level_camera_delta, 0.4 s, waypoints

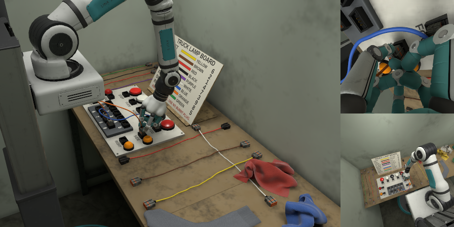R -103 835 1205, -43 90 -8, 54 19 -82, 15, tips 0 -21 151, 24 -10 107, -4 -5 133, -7 17 144, 20 7 93. Base. Camera 894, 0 54 84, 100 -1 0

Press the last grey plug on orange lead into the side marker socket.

R499507500499500495485t500520490i501502502m499500500r505481489l499500501 B500500500
